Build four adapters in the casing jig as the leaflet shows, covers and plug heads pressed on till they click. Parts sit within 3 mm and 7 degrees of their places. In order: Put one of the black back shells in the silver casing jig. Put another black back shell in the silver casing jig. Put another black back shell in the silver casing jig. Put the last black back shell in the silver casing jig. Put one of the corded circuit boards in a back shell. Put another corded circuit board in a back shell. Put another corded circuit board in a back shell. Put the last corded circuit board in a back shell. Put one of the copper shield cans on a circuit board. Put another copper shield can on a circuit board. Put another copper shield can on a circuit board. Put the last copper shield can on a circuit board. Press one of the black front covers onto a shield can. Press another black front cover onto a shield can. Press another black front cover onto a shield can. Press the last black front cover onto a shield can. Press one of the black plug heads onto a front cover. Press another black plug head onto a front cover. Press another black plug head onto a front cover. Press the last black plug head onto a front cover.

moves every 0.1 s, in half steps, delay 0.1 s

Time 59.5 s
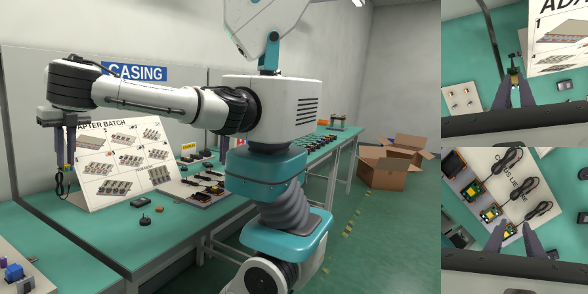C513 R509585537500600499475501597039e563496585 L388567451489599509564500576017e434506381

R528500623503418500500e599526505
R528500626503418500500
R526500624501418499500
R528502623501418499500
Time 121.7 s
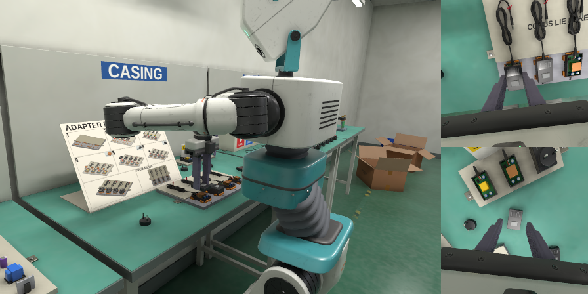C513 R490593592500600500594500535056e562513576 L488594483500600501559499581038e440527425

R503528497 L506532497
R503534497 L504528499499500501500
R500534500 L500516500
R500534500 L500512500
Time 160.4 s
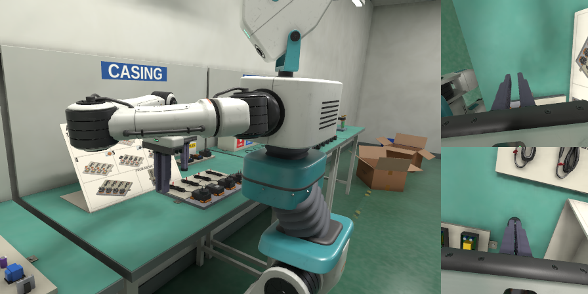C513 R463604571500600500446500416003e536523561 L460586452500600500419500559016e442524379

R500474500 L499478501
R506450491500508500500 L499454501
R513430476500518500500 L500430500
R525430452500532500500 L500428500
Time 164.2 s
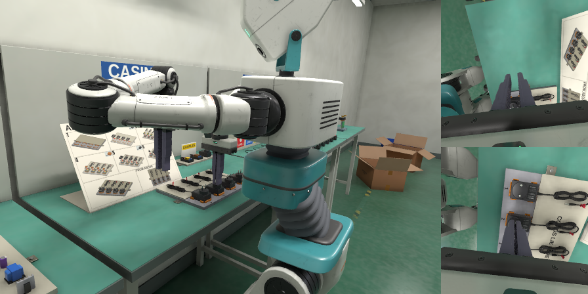C513 R502595497500600500419500559003e537507561 L460568452500600500419500559016e441516381

hold
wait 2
R500506500500500500540 L500500500500500500540
R500506500500500500540 L500500500500500500540
R500506500500500500540 L499502499500500500540
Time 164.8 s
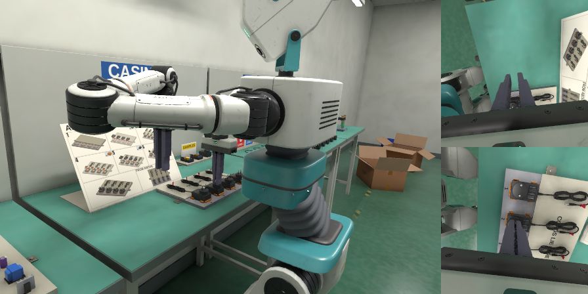C513 R502595497500600500419500559003e537507561 L460568452500600500419500559016e441516381

R500506500500500500540 L499502499500500500540
R501506501499500499540 L500500500500500500540
R503506500499500499536 L500500500500500500529
hold
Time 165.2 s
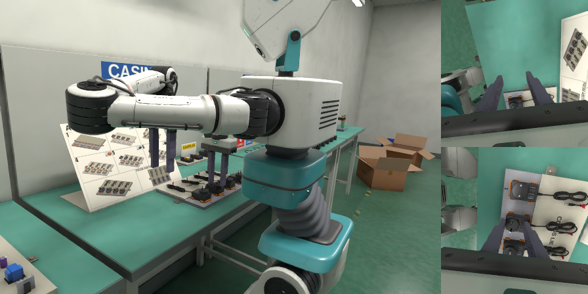C513 R502595497500600500419500559043e537507561 L460568452500600500419500559056e442516380

hold
hold
hold
R500498500
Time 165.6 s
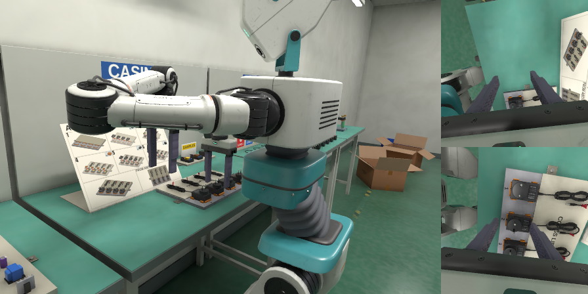C513 R502596498500600500419500559075e537507561 L460568452500600500419500559075e442516380

R500484500
R499464501
R503434506
R509412511e530450510
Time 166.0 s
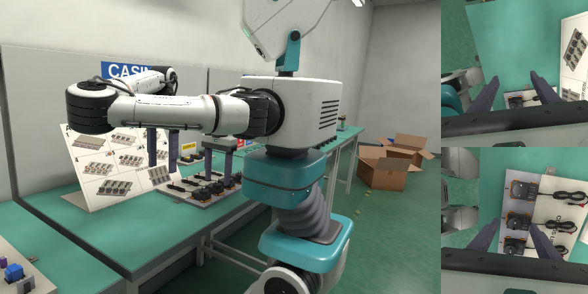C513 R502592498500600500419500559075e538505561 L460568452500600500419500559075e442516380

R523416531e548452519
R537436548
R547464563
R549488568501500499500
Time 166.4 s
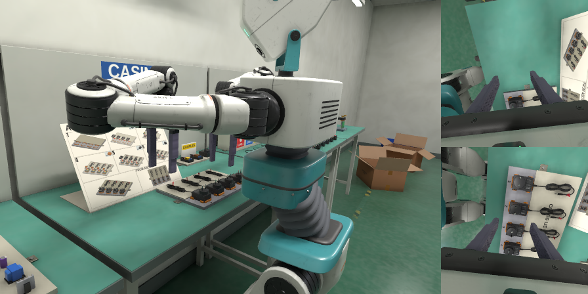C513 R507575504499600500419500559075e548496566 L460568452500600500419500559075e442516380

R539498552
R524500532
R511502517
hold
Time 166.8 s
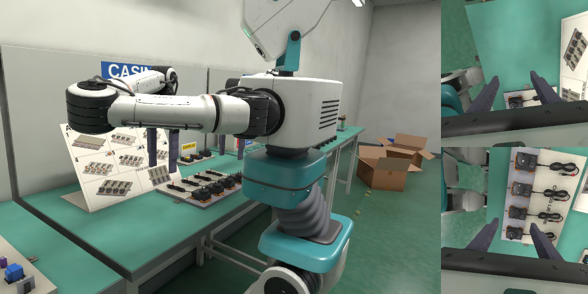C513 R515573515500600500419500559075e562497573 L460568452500600500419500559075e442516380

hold
hold
hold
hold
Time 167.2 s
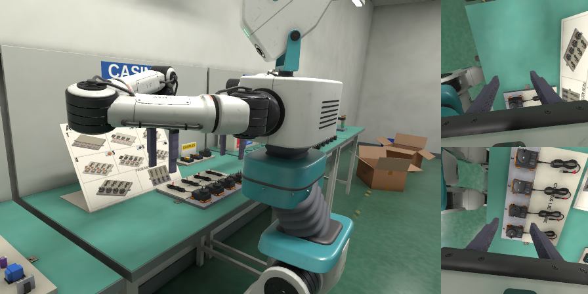C513 R515573516500600500419500559075e563498573 L460568452500600500419500559075e442516380

hold
hold
hold
hold
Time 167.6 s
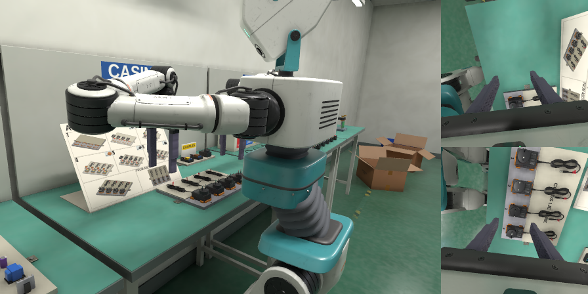C513 R515573516500600500419500559075e563498573 L460568452500600500419500559075e442516380

hold
hold
hold
hold
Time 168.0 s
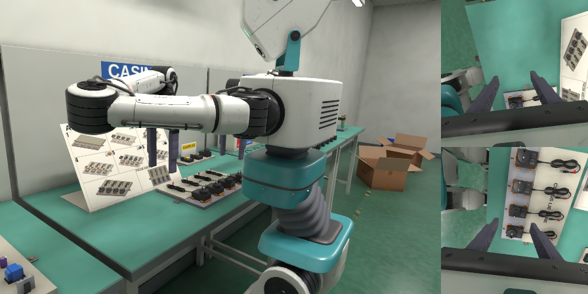C513 R515573516500600500419500559075e563498573 L460568452500600500419500559075e442516380

done
